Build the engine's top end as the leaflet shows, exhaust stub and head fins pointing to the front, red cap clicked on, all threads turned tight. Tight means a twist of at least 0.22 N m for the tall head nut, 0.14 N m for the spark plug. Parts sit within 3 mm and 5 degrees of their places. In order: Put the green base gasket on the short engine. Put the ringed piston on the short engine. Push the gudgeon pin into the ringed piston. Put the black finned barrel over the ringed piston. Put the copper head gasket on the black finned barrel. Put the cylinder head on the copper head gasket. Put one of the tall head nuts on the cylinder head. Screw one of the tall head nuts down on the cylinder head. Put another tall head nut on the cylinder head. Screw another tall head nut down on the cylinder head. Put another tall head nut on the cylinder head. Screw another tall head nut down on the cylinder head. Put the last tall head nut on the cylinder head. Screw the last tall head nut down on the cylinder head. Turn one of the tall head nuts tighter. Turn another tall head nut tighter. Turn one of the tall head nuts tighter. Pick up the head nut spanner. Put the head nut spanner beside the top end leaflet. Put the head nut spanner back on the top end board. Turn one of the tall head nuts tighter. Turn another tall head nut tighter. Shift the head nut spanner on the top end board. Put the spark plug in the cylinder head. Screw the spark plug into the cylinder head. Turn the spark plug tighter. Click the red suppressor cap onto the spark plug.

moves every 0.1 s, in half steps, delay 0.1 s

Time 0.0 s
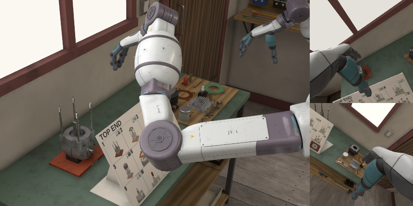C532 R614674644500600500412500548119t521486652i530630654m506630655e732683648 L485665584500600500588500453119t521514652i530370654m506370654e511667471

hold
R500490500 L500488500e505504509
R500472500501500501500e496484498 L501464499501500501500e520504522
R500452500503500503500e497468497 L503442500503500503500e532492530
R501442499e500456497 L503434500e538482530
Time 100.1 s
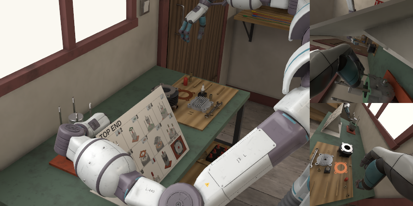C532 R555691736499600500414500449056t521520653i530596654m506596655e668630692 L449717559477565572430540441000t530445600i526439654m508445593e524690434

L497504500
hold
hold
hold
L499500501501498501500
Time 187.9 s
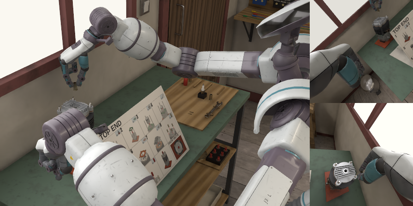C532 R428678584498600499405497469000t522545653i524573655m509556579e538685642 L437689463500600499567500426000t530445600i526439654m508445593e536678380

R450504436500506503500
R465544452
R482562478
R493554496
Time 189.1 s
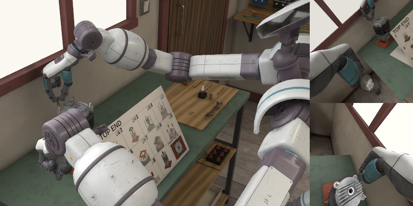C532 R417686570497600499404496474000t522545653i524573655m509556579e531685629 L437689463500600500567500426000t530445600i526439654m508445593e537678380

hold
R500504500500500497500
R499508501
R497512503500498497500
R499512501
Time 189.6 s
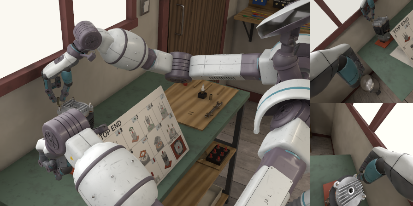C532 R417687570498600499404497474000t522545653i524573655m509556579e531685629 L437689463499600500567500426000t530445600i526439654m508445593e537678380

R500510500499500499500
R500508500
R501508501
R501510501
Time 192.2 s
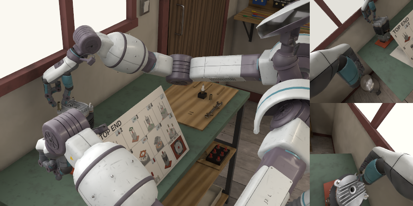C532 R417691570499600498404498473005t522540654i524576655m509555579e532687629 L437689463499600500567500426000t530445600i526439654m508445593e537678380

R504494490502500504500
R506496484502500504500m500500504
R506498481m500500503
R504500487m500500503
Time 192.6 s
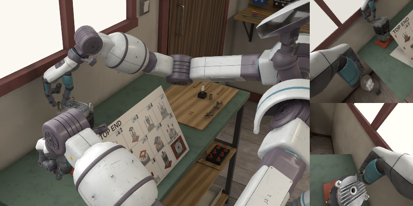C532 R418690568496600499404496473003t522541654i524575655m509554588e532688629 L437689463500600500567500426000t530445600i526439654m508445593e537678380

hold
Rm500500503
R500500500
R501500501m500500502
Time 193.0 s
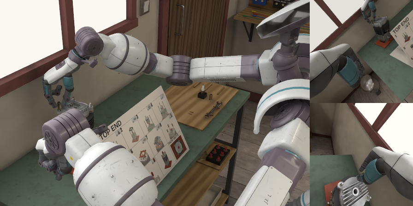C532 R418690567496600499404496473003t521541654i524575655m509554591e532688628 L437689463500600500567500426000t530445600i526439654m508445593e536678380

R512500505
R518502516
R507500534
R491500546
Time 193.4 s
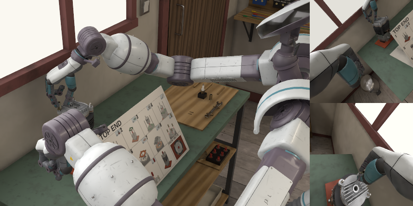C532 R420691568496600499404496473004t521541654i524577656m509554593e533689630 L437689463500600500567500426000t530445600i526439654m508445593e537678380

R477500541i500497499
R470502521i500493498
R473498494i501496498
R480498477i500499500
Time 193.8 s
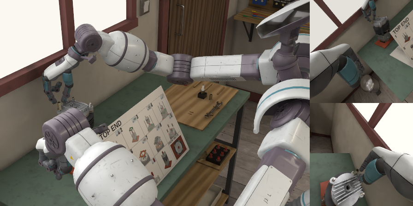C532 R416691574497600499404496473003t521541654i524575655m509554593e533688631 L437689463499600499567500426000t530445600i526439654m508445593e536678380

R496498459i500501500
R510500453
R522502466t505503499
R529502483t509507499
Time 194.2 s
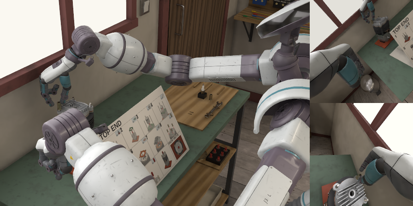C532 R416690567496600499404496473009t515535654i524575655m509554593e531687627 L437689463500600500567500426000t530445600i526439654m508445593e536678380

R527502506t506507498
R520502520t502502499
R505500539t499500500
R490500547e507490519
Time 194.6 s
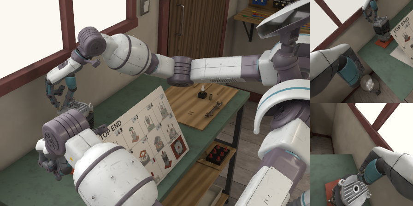C532 R420691568496600499404496473002t523543653i524576655m509554593e533690630 L437689462499600500567500426000t530445600i526439654m508445593e537678380

R475502540i499498500e499484510
R470502521i499493499
R474500496
R482496478i500499500
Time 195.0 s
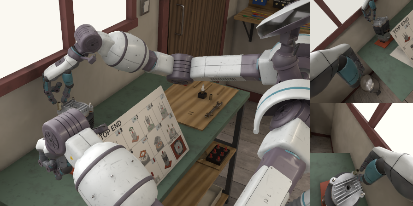C532 R416691574497600499404496473003t521542653i524575655m509554593e533687631 L437689463500600500567500426000t530445600i526439654m508445593e536678380

R496498459
R510500453i500501500
R522500466
R529502483t509506500
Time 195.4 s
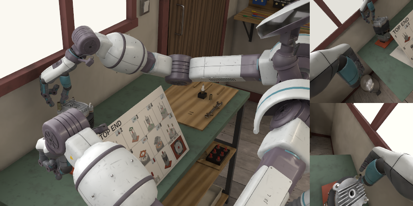C532 R416690567496600499404496473009t515535654i524575655m509554593e531687627 L437689463500600500567500426000t530445600i526439654m508445593e536678380

R526502504t506506499
R520504520t502502500
R505500539t499500500
R490500547
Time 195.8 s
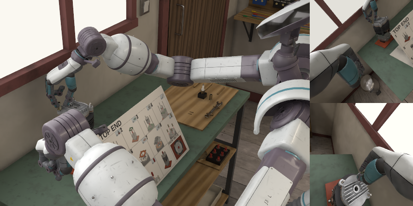C532 R420691568496600499404496473003t523542653i524576655m509554593e533689630 L437689462499600500567500426000t530445600i526439654m508445593e537678380

R475500540
R470502521i500493498
R474500496i500496499
R482498478i500499500
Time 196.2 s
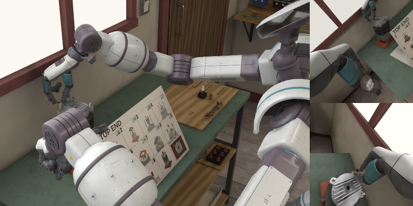C532 R416691574496600499404496473003t521542653i524576655m509554593e533688631 L437689463499600500567500426000t530445600i526439654m508445593e536678380

R496498459
R509498454
R522500466t505503500
R529502480t509506499e509508511
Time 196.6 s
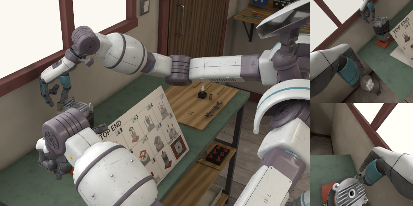C532 R415690569496600499404496474008t514536654i524575655m509554593e531687627 L437689463500600500567500426000t530445600i526439654m508445593e536678380

R519502493t507507499
Rt502502499
Rt499500500
Rt498499500
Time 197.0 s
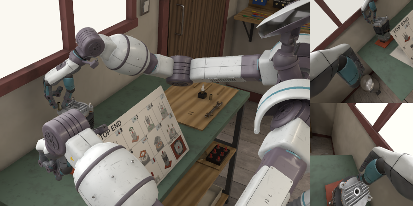C532 R419691565496600499404496473002t523542653i524575655m509554593e532688628 L437689462499600500567500426000t530445600i526439654m508445593e537677380

hold
R500500500
R500498500
hold
hold
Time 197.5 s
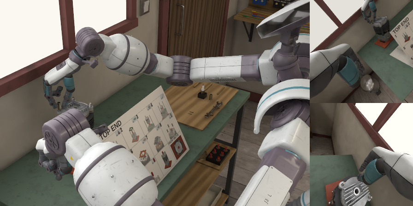C532 R419690566496600499404496473002t522542653i524575655m509554593e532688628 L437689463499600500567500426000t530445600i526439654m508445593e537677380

hold
R507502507
R514502518
R505500537
R491500546
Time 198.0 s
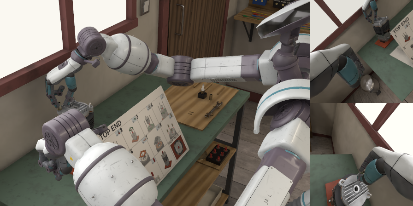C532 R420691568496600499404496473003t522542653i524575655m509554593e533689630 L437689463500600500567500426000t530445600i526439654m508445593e537677380

R477500541
R470502527
R473500500i500495498
R480498480i500499499
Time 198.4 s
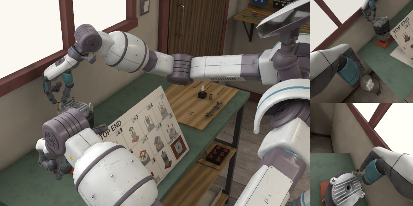C532 R416691574497600499404496473003t522542653i524575655m509554593e533688631 L437689463499600500567500426000t530445600i526439654m508445593e537677380

R494498459
R509500451i500501501
R522502463i500501501
R530502481t510506500
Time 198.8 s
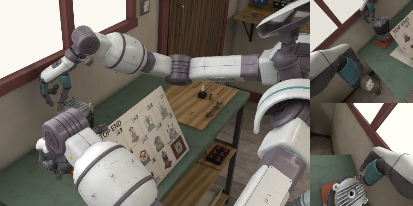C532 R416690568496600499404496473009t514535654i524575655m509554593e531687627 L437689463500600500567500426000t530445600i526439654m508445593e536677380

R527502503t507507499
R520502520t502502500
R505502537t499500500
R491502546
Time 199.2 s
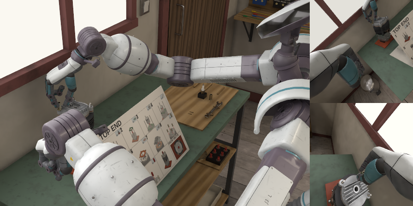C532 R420691568496600499404496473003t523542653i524576655m509554593e533690630 L437689462499600500567500426000t530445600i526439654m508445593e537677380

R478502539
R470502524i499494498e491480498
R473498497i500495499
R479496481i500499500
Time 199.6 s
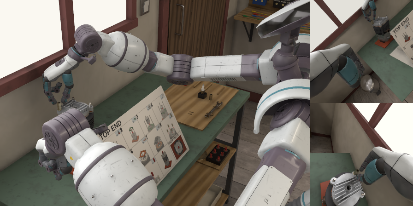C532 R416691574497600499404496473003t522541653i524575655m509554593e533688631 L437689463500600500567500426000t530445600i526439654m508445593e537677380

R495500461
R510500453i500501500
R522500463
R529500480t509507499
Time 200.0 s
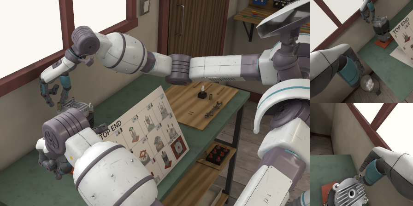C532 R416691568496600499404496473009t515535654i524574655m509554593e531686627 L437689463500600500567500426000t530445600i526439654m508445593e536677380

R527502503t507507499
R521504519t502502500
R506502538t499500500
R491500546t498499500
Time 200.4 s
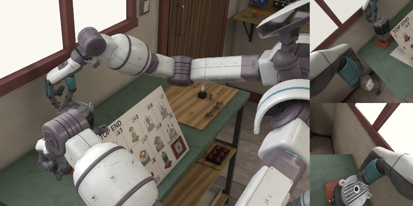C532 R420691567496600499404496473002t524542653i524575655m509554593e533689630 L437689462500600500567500426000t530445600i526439654m508445593e537677380

R477500541
R470502524i499494499
R473500497i500495499
R480498480i500499500
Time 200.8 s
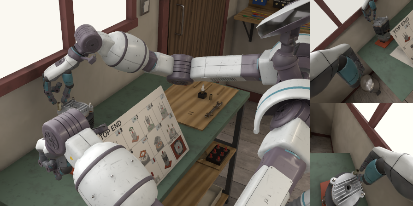C532 R416691574497600499404496473003t522542653i524575655m509554593e533688631 L437689463499600500567500426000t530445600i526439654m508445593e536677380

R494498462
R509500454i500501500
R522500463
R530502479t510506500
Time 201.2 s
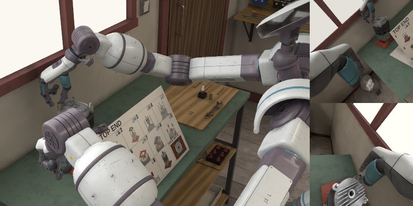C532 R415691568496600499404496473009t514535654i524575655m509554593e531687627 L437689463500600500567500426000t530445600i526439654m508445593e536677380

R527502500t507507499
R521502519t502502500e514504526
R506500538t499500500
R491502549
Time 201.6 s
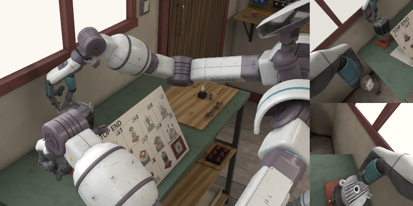C532 R420691568496600499404496473002t523542653i524575655m509554593e533689630 L437689462500600500567500426000t530445600i526439654m508445593e537677380

R477502541
R470502524i499494499
R473498497i500495499
R480498480i500499500
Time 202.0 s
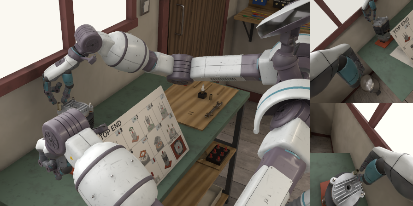C532 R416691574497600499404496473003t522542653i524575655m509554593e533688631 L437689463499600500567500426000t530445600i526439654m508445593e536678380

R495500461
R509500451
R522500463
R527500479t509507499
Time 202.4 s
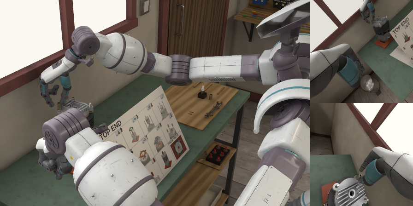C532 R416691568496600499404496473009t515535654i524574655m509554593e531687627 L437689463499600500567500426000t530445600i526439654m508445593e536678380

R518502495t506507499
Rt501502500
Rt499500500
Rt498499500
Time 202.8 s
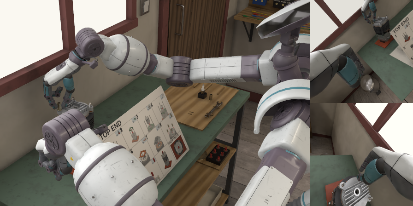C532 R419691566496600499404496473002t523542653i524574655m509554593e532689628 L437689463499600500567500426000t530445600i526439654m508445593e537678380

Rt499499500
hold
R504500504
R513500512
R510502528
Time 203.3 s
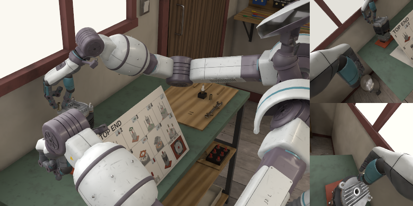C532 R419691566496600499404496473002t522542653i524574655m509554593e532689628 L437689463499600500567500426000t530445600i526439654m508445593e537678380

R498502544
R484502545
R472502537
R471500511i500494498
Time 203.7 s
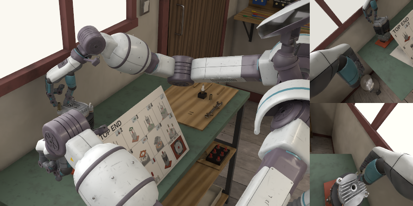C532 R419691571496600499404496473005t522542653i524580656m509554593e533689631 L437689462499600500567500426000t530445600i526439654m508445593e537677380

R475498489i500498499
R487498470
R502500453i500501500e491496484
R516500458
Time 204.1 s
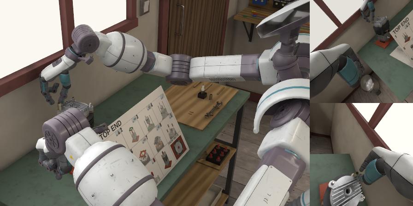C532 R414691571497600499404496473003t520540653i524574654m509554593e531687628 L437689463500600499567500426000t530445600i526439654m508445593e536678380

R528502472t508504500
R529502491t509508499
R523502510
R513502528t500501500
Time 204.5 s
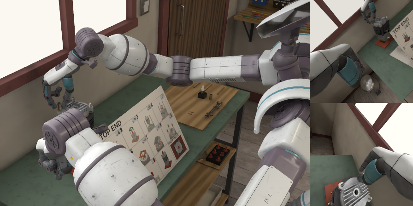C532 R419691566496600499404496473004t522541654i524575655m509554593e532689628 L437689463500600500567500426000t530445600i526439654m508445593e537677380

R498502544
R485502543
R472502534
R472500510t499500500i500494499
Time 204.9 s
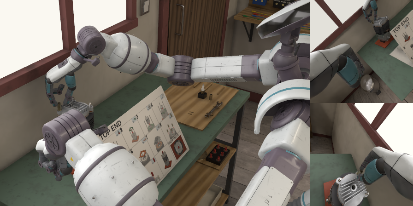C532 R419691572496600499404496473005t522542653i524580656m509554593e533689631 L437689462499600500567500426000t530445600i526439654m508445593e537677380

R475498489
R486498471i500499500
R502500453
R516500458i500501500
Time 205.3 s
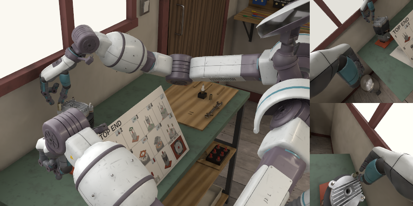C532 R414691571497600499404496473004t519540654i524574655m509554593e531687628 L437689463500600499567500426000t530445600i526439654m508445593e536677380

R528502472t508504499
R529502491t510508499
R525502509
R513502528t500501500e513500525
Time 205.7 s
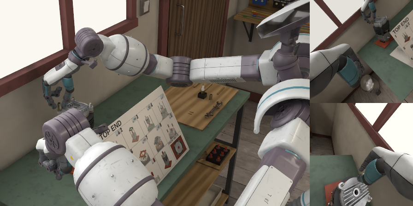C532 R418691566496600499404496473004t521540653i524575655m509554593e532689628 L437689463500600500567500426000t530445600i526439654m508445593e537677380

R498502544t498499500
R484500545
R472502534i499496499
R472500507i500493499
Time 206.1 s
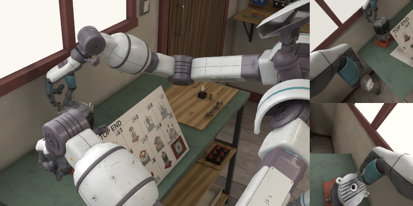C532 R419691572496600499404496473005t522542653i524580656m509554593e534689632 L437689462499600500567500426000t530445600i526439654m508445593e537677380

R477498487i500498500
R486498471
R500500455
R516500458
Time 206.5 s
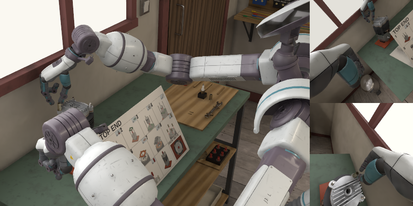C532 R414691572497600499404496473002t521541653i524574655m509554593e531687628 L437689463500600499567500426000t530445600i526439654m508445593e536677380

R528502472t508504500
R531502490t510508499
R526502510
R513500528t500501500
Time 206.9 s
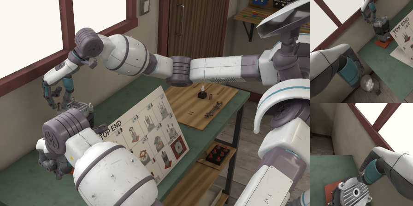C532 R419691566496600499404496473003t522541653i524574655m509554593e532689628 L437689463500600500567500426000t530445600i526439654m508445593e537677380

R498500544
R483502543
R472502537
R472502513
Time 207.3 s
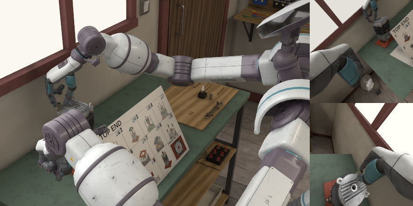C532 R419691571496600499404496473005t522542653i524580656m509554593e533689631 L437689462499600500567500426000t530445600i526439654m508445593e537677380

R474498490
R486496471
R502498453e489494485
R517500457
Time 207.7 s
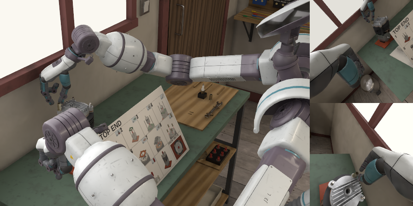C532 R414691572497600499404496473004t520540653i524575655m509554593e531687628 L437689463499600499567500426000t530445600i526439654m508445593e536677380

R528502472t508504500
R525500484t510507499
R513502498
Rt500501500
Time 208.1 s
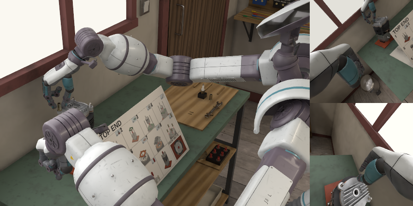C532 R418691566496600499404496473003t522541653i524575655m509554593e532688628 L437689463499600500567500426000t530445600i526439654m508445593e537678380

hold
R500500500t498499500
hold
R503500500
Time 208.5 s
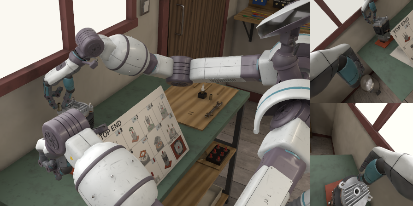C532 R419691566496600499404496473002t522542653i524575655m509554593e532689629 L437689463500600500567500426000t530445600i526439654m508445593e537678380

R509500508
R512500519
R505500537
R491500546
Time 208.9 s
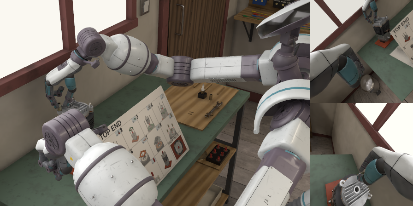C532 R420691567496600499404496473003t521541653i524575655m509554593e533689630 L437689463500600500567500426000t530445600i526439654m508445593e537678380

R477502541
R469502526
R473500500i500495499
R480498480i500499499
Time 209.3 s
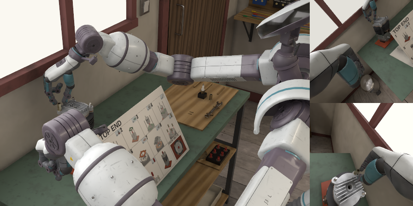C532 R416691574497600499404496473003t521541653i524575655m509554593e533688631 L437689463499600500567500426000t530445600i526439654m508445593e536678380

R495500461i500501500
R509500451i500501500
R522502463
R529502480t510506500
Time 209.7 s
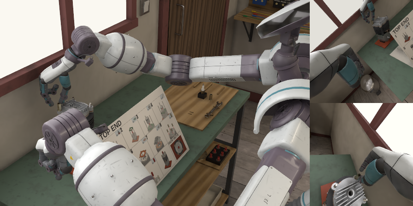C532 R415691569496600499404496474008t513536653i524575655m509554593e531687627 L437689463500600500567500426000t530445600i526439654m508445593e536678380

R527502503t508508499
R520502520t502502500
R506502538t499500500
R491500546
